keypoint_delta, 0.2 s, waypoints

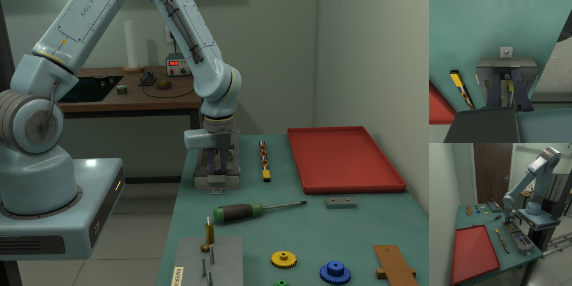R -5 443 963, 0 100 -1, -98 0 -18, 18. Base. Camera 498, -2 37 93, 100 5 0

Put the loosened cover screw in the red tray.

R500500496498499480502499519
